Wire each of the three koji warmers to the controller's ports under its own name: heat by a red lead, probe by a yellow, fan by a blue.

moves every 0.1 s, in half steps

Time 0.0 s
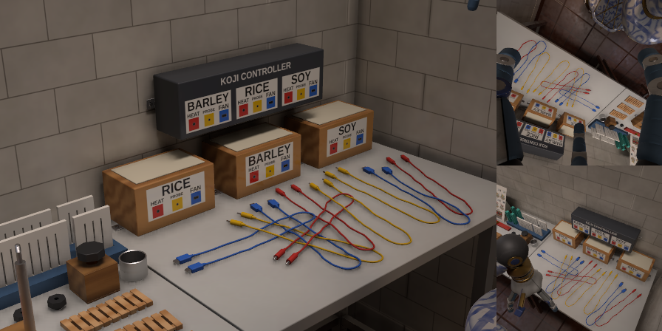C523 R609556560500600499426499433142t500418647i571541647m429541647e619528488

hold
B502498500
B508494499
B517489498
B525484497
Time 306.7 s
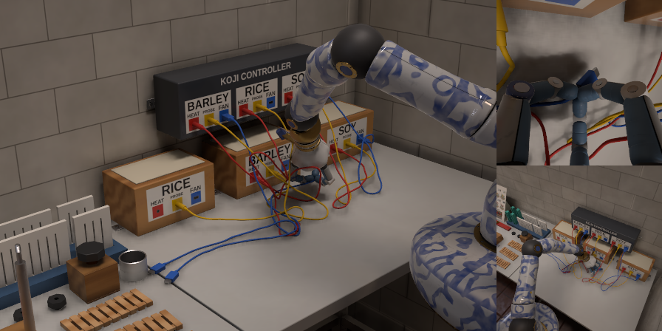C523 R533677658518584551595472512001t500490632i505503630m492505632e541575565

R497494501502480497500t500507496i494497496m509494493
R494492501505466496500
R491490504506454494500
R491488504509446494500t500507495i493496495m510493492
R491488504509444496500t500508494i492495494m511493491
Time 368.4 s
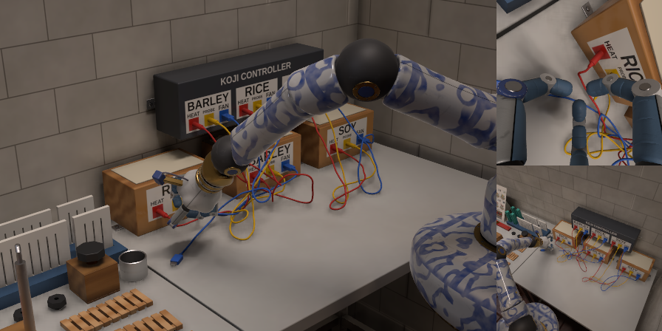C523 R458667593454574550544470585020t500482633i515509633m484509633e539570527

R502494485484444481500
R495494492485442482500
R493492496487440483500
R492492497490440482500
R492494497493440484500
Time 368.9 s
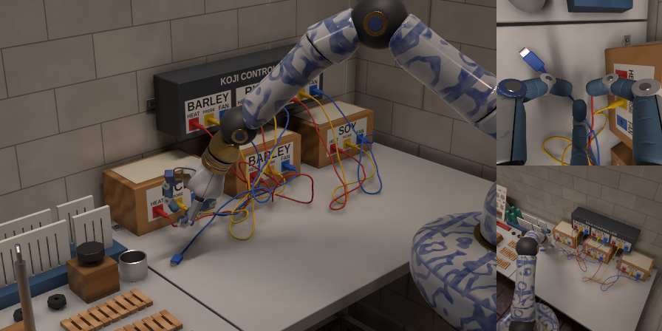C523 R457667588451586516491477597020t500482633i516509633m484509633e549562565

R494498499496438488500
R494498499498438492500
R494498499499438497500
R495500497499438502500e523564577
R497502498500438504500
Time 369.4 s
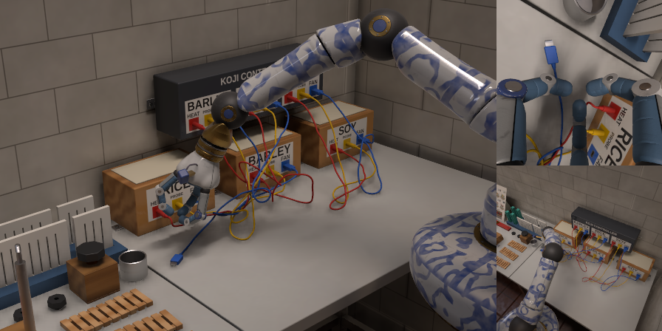C523 R455666586455589492443479580020t500482633i516509633m484509633e556575589

R497504498497440508500
R497506493496440510500
R497508493495438511500
R498514492494438510500
R500530486496440507500
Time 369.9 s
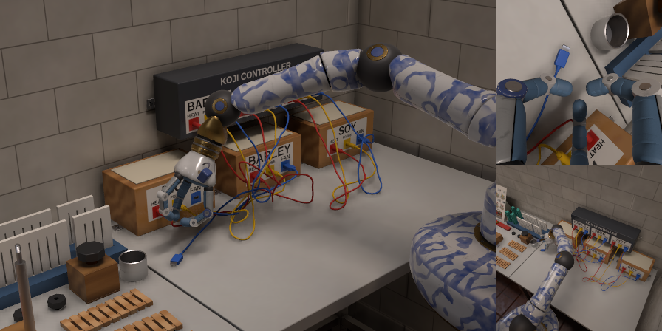C523 R454667583461585465411474538020t500482633i516509633m484509633e557594598

R502544482498442503500
R504550482499452502500
R505546484502466501500
R505530491503482499500
R502510497
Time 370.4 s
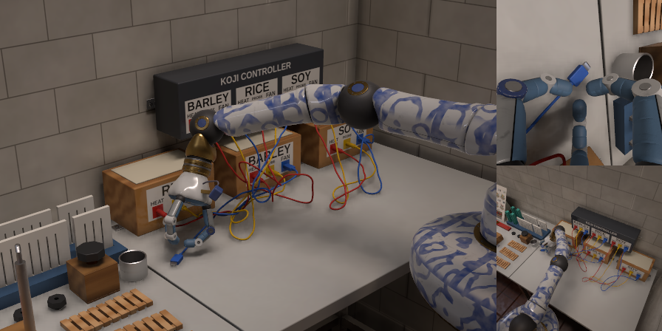C523 R456678579477584450404472498020t500482633i516509633m484509633e548609592

hold
hold
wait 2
R498498499
hold
hold
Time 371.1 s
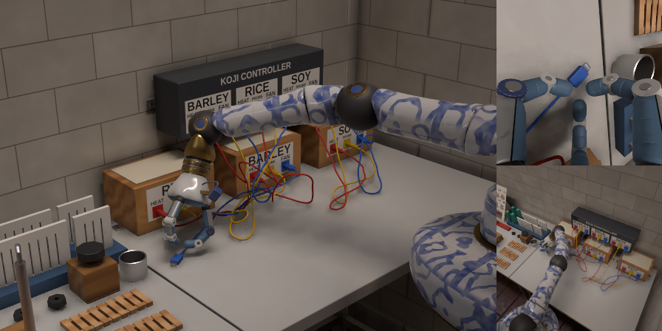C523 R455678578477584450404473498020t500482633i516509633m484509633e547609591

hold
hold
R502504497500496500500
R503506495503490499500
R501508494503488499500
R500508496503488499500
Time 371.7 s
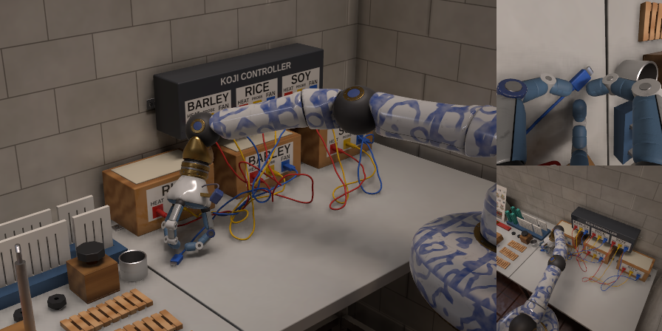C523 R456680577480584450404473492020t500482633i516509633m484509633e546610590

R502508497501490498500
R502508497501494498500
R501510498
R500510500
R500508500
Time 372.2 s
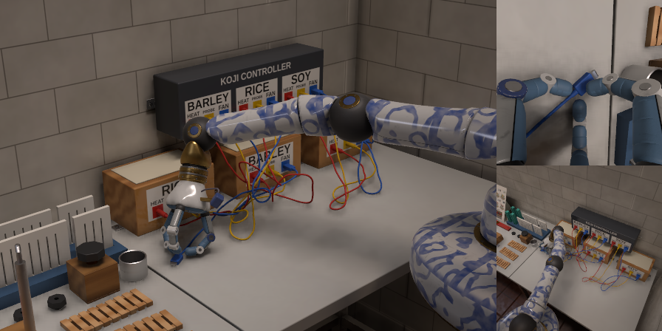C523 R456682577483585450404474487020t500482633i516509633m484509633e544613587

R500506500
R500506500
R500506500
R500506500
R500508500
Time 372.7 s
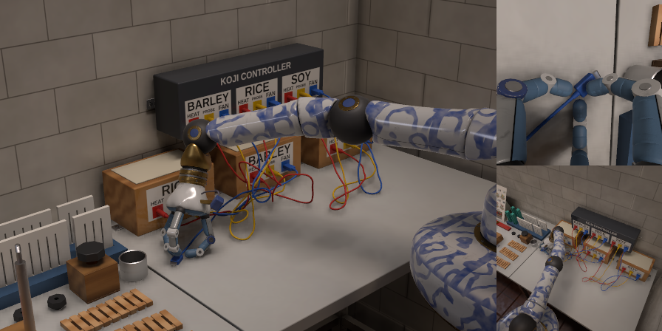C523 R456684577483585450404474487020t500483632i516509633m485510633e543614586

R500500500m500499500
hold
hold
Rt500499500
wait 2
R499504497499498502500t500503501i497499500m502499500
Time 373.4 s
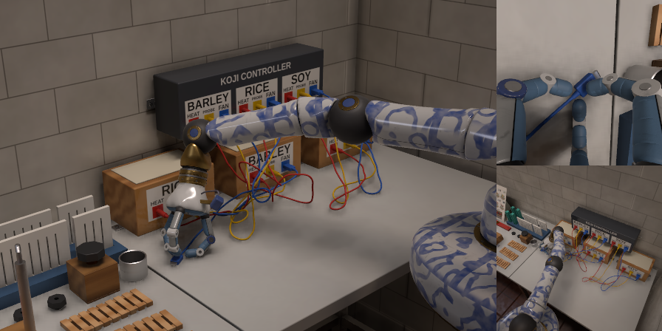C523 R456684577483585450404474487020t500482632i516509633m485509633e543614586

R499510497t500502499i497499498m503499498
R498514496t500503499i496498498m504498498
R498516496t500503498i496497497m505497497
R497516498499498502500i496497498
R495514497t500502500i496498498m503497498
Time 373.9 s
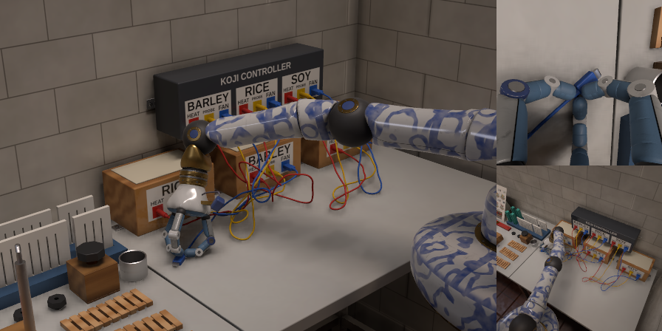C523 R457684577484585450404474486009t500487629i511506630m490507630e543615585

Rt500502501i496498499m503498499
Rt500502501m502498499
Rm503498499
Rt500503500
Rt500503499i497498499m504497498
Rt500505497i495497497m506495495
R493512496501500503500t500506497m507495495
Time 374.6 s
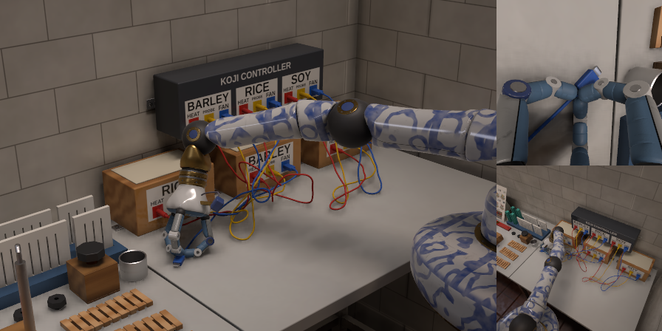C523 R456684577484585450404474486004t500488630i507504628m492506630e542615585

R493508496t500507497i495498498m507494495
R496500495i495498498
R498490496498500503500
R500478496t500507496i494497497m508492493
R502466497t500505498i497499499m505493496
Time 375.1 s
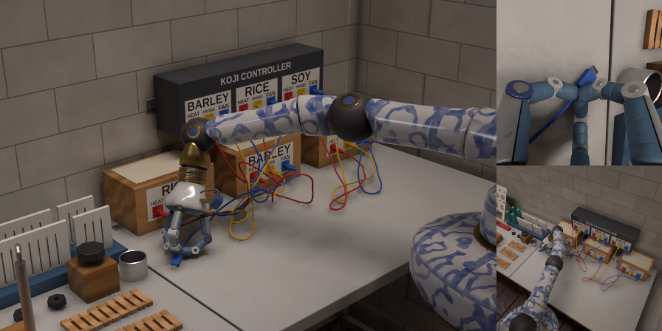C523 R456682576483585450405473486001t500490631i505503629m492506631e543613586

R504462498m505495496
R503476499m506495496
R500490500i496498498
hold
hold
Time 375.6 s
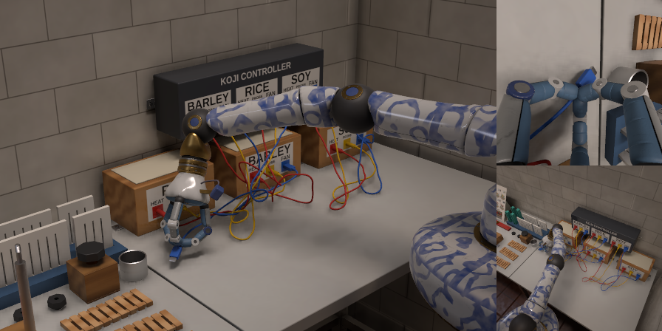C523 R456677575483585449405473486001t500490632i505503630m492506632e545609588

hold
hold
hold
R502500501
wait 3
R504496505499512502500t500506496i495497496m508494494
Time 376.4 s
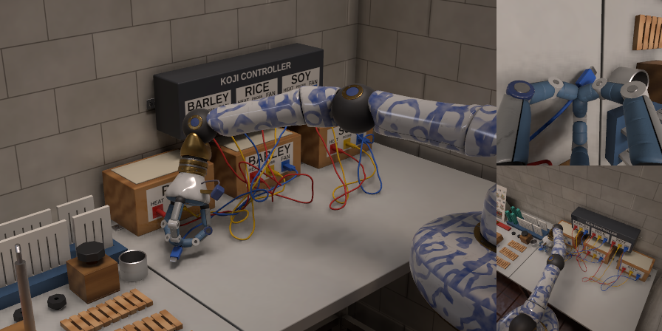C523 R456677576483585449405473486001t500490632i505503630m492506632e545609588

R510490511496528502500i494497496
R517480518493544503500t500507496m509494493
R521476520492554505500t500508495i492496494m511493492
R526474523492558505500t500509494i491495493m512492490
R526474523491560506500t500510493i490495492
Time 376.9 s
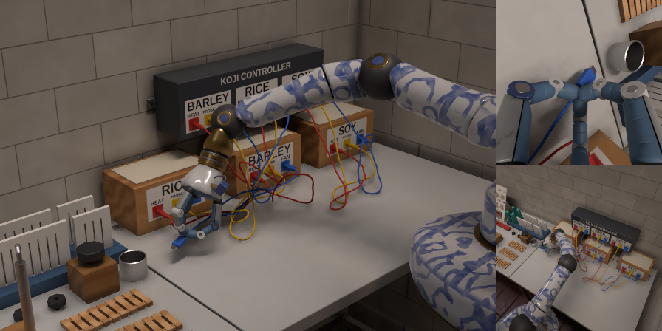C523 R460673580462582457408470525001t500491632i505503630m492506632e561595602

R524478526493562507500t500508495i492496494m511492491
R521482527495560509500t500507496i494497496m509493493
R520484529495560509500t500507495i493496495m510493492
R517486529495560509500t500508494i491495493m511492491
R516490531497560508500t500509493i490494492m513491489
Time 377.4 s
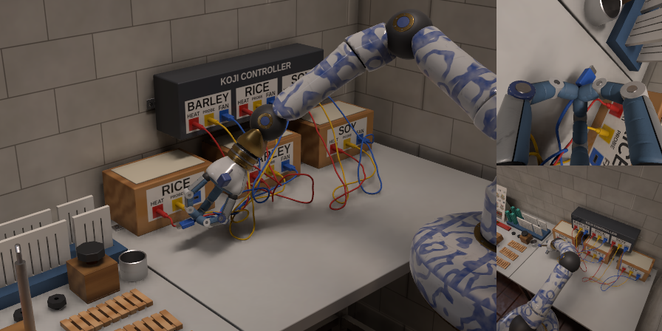C523 R465669587440577478434468568000t500491632i505503630m493506632e571574601

R515492533497560508500t500510493
R513492536499560509500
R511494540502560508500
R509496539502562508500
R509498539502562508500
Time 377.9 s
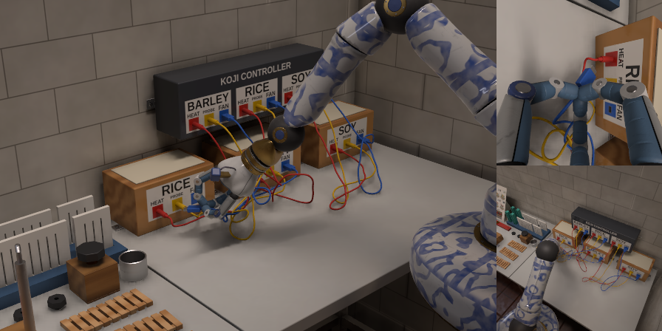C523 R469667599432571518488466593000t500491632i505503631m493506633e561559579

R510500541505562508500
R509504543506562506500
R506516544507560504500e428530385
R503526544507556504500e426552391
R495534535505540503500e442556426
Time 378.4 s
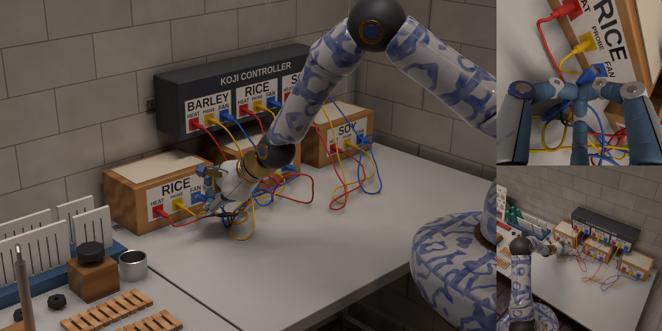C523 R472669612445566551536464586000t500491632i505503631m493506633e545563553

R492536524504522500500e461550469
R494526513e479532489
Rt500509494i491495493m512492491e491514495
Rt500507495i493496495m510493492
hold
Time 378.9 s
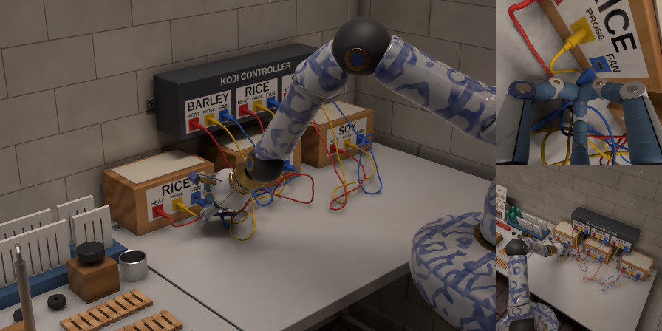C523 R471674617453564560549462579000t500491633i505503631m493506633e540569549

hold
R499500502500502500500
R499500506502504501500
R497500508502504501500
R497500508500504500500
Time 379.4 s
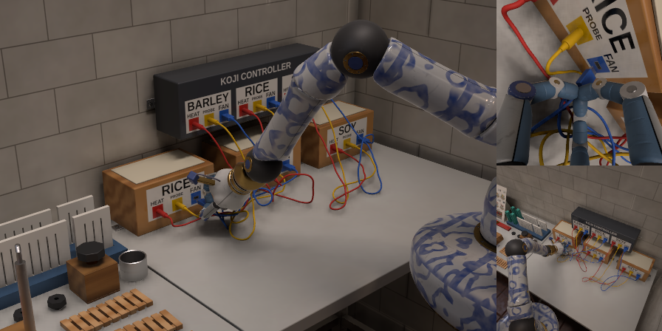C523 R471674618454564562550462577000t500491633i505503631m493506633e539570548

R496498507
R494498510
R493500512
R492500509
Rt500508495i492496494
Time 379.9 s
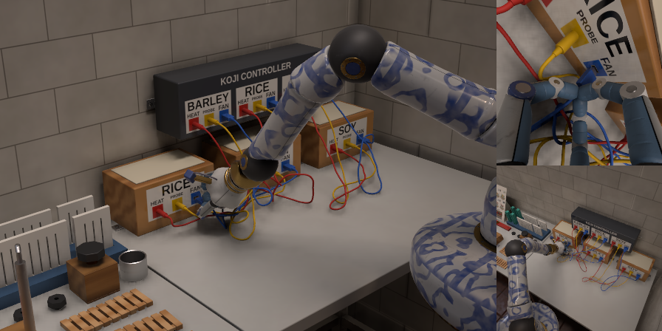C523 R469674620455564562551462577000t500491633i505503631m492505633e538572548

Rt500509494i491495493m512492491
Rt500510493i490495492m513492489
R499500506t500511492i489494491m514491488
hold
R498500511502502501500
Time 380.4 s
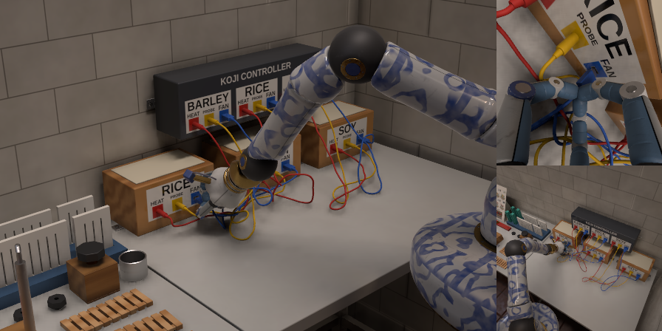C523 R469674620455564562551462577000t500491633i505503631m492505633e538572547

R497500517
R495500520
R492500521
R491500523
R490500524
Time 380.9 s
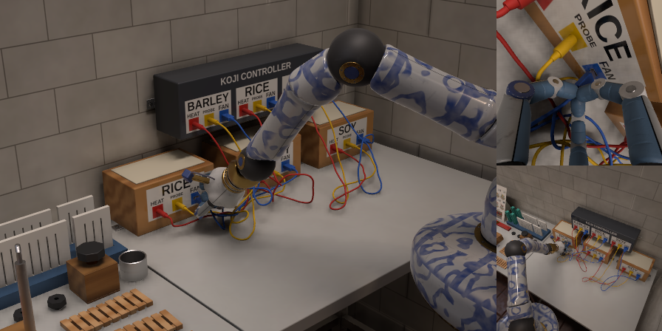C523 R468674621455564562551462577001t500490633i505502630m491504633e537574547

R489498526
R488498528
R488500530
R488500535
R500502504500500500500 B500500500
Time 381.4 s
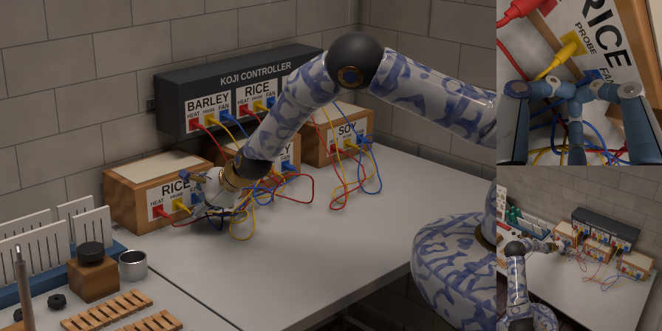C523 R466674621455565561551462577002t500487633i503500629m489500631e536575547

hold
hold
hold
hold
hold
R501500506
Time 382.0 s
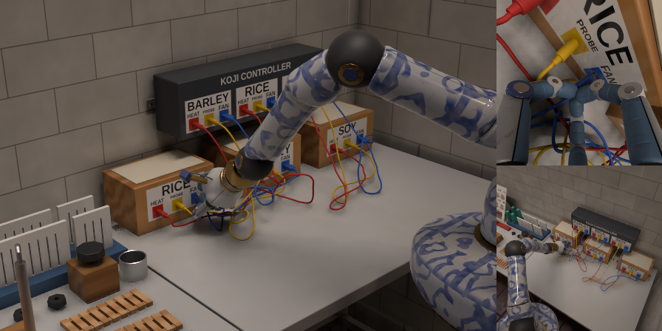C523 R467675621455565561551462577001t500489633i503502629m490502632e537574547

R504500500
R507500497
R506500494
Rt500509494i495496496m512495492
hold
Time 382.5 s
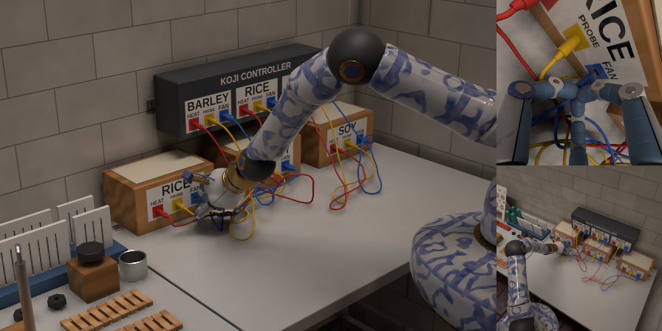C523 R468675620455564562551462577000t500490633i503503630m490503633e537573547

hold
hold
R502498504
R502498508
R501498510500502500500
R498498511
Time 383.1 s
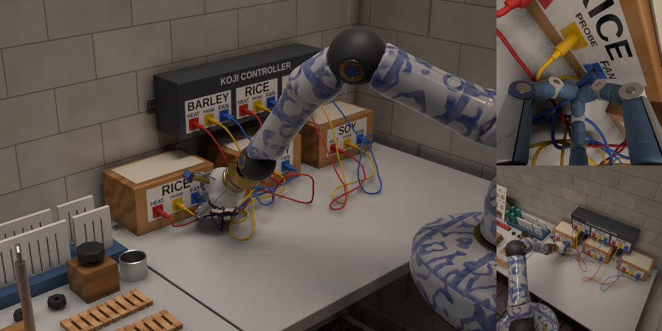C523 R468675621455565562551462577000t500490633i504503630m490504633e537573547

R495498511i494495495m513494491
R492498514t500510493i492495494m515494490
R490498515502500501500t500511492i491494493m516493489
R488498519t500512491i491494492m517493488
R489500521
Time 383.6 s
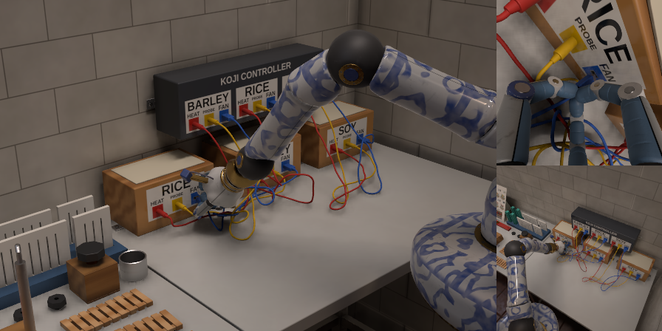C523 R467674621455565562551462577001t500489634i503502630m489502633e537574547

R489498526
R488498528
R487498532
R486500534
R488498538
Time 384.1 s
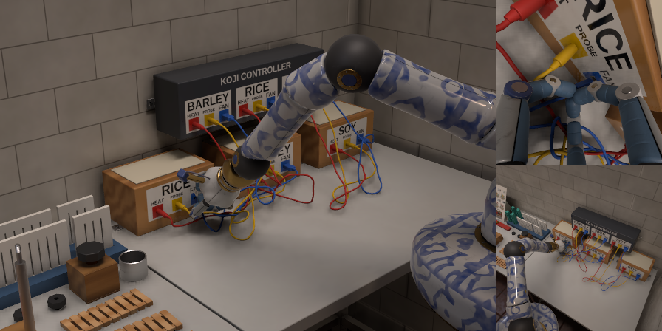C523 R465675621455565561551462577002t500487634i500500628m487498631e536576546

R491496537
R501502503500500500500t500516491i496498496m519500491 B500500500
hold
Rm515502494
Rt500514490i493495494m515500492
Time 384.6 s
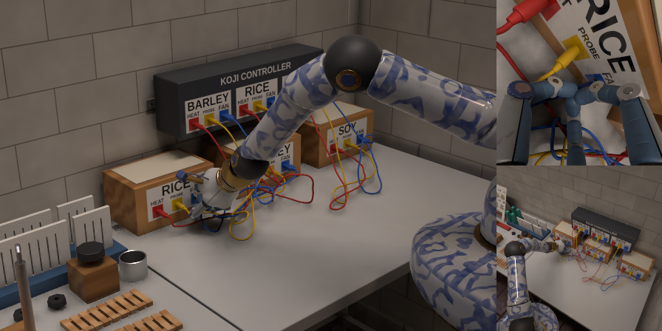C523 R465675621455566560550463578000t500489635i501502628m491497630e536576546

hold
hold
R507500504
R510498499
Rm516499492
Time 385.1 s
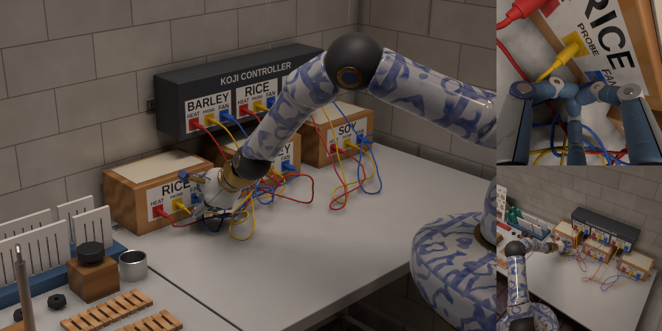C523 R466675621455565561551463578000t500491635i501503629m491498630e536575546

R501500498t500511492i495495496m514499494
Rt500511491i493493494m515498492
Rt500512491i492492493m516498491
hold
hold
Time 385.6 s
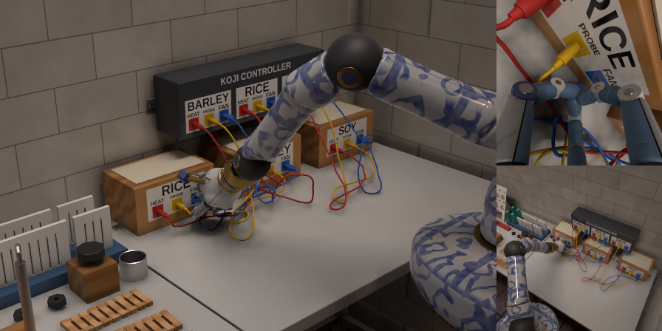C523 R466675620455565561551463578000t500492634i501504630m491498631e536575546

R502498504t500512490m517497490
R505496508502502501500
R505496510
R504496509
R501496510502500501500
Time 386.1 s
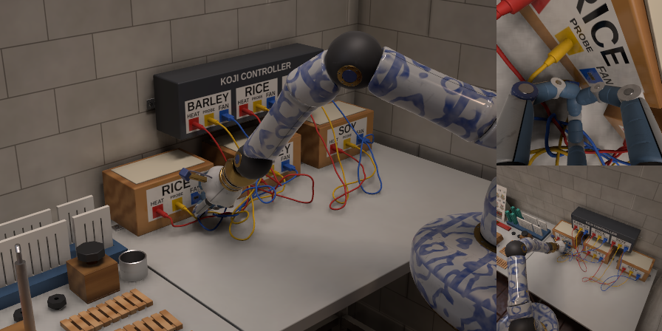C523 R467674623455565562552462577000t500492634i501504630m491498631e536575547

R498498511
R496500510t500507494i497495497m512500495
R495500508t500503497i503498501m506504499
R493500507
R493500507
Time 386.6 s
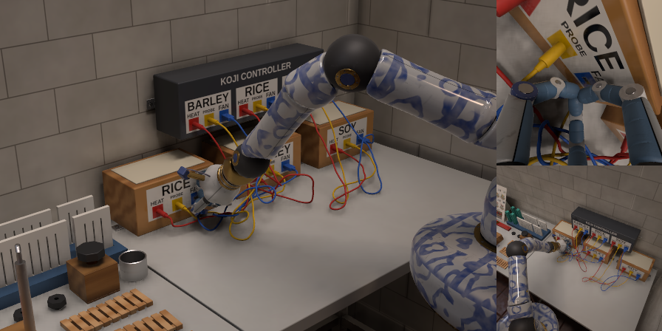C523 R466674625455564562552462577000t500492635i503505631m491500632e536576548

R493500507t500503497i502497500m505503498
R495500508
R495500508
R491500511
R494500510
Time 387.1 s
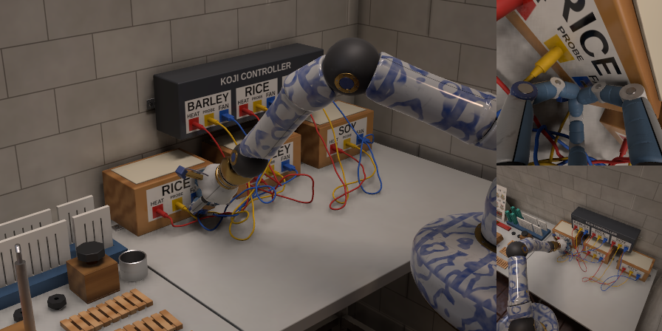C523 R464674626455564563552462576000t500492634i502504630m491500632e535577548

R497500505
R501500503i504497501m505502499
R503500499
R505500496
R506500494
